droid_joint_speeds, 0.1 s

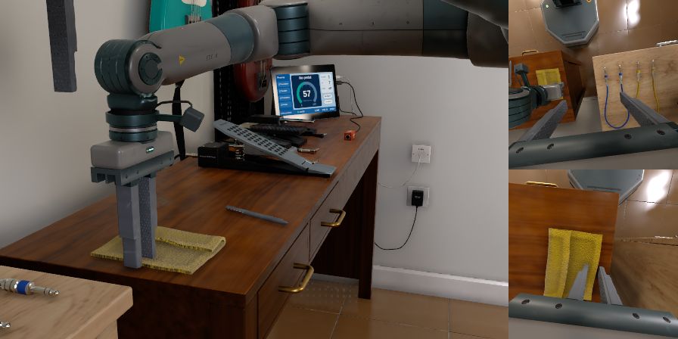R joints 91 19 -99 93 -90 81 -103, 614 -41 765, 0 0 -100, 6 100 0, 25. L joints 110 28 -90 87 107 -100 61, 633 137 1014, 0 0 -100, 0 100 0, 128. Torso joints 563. Camera 229 593 1068, 31 -92 -24, -95 -32 0

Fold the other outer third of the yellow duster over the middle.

[0.00, 0.03, -0.01, 0.04, -0.05, 0.00, 0.02, 0.91, 0.00, 0.00, 0.00, 0.00, 0.00, 0.00, 0.00, 0.00, 0.000]
